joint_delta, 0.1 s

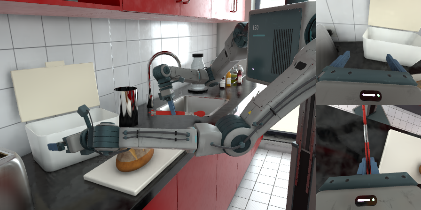R joints -3 56 119 76 -107 54, 368 -402 100, -20 24 -95, 44 89 13, 12. L joints 44 -11 53 56 -53 112, 839 -51 157, 55 -79 -28, -82 -57 -1, 110. Torso joints 874. Camera 754 797 480, -24 -94 -26, -97 26 -4

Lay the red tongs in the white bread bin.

R559463468501489592495 L500500500501500500501
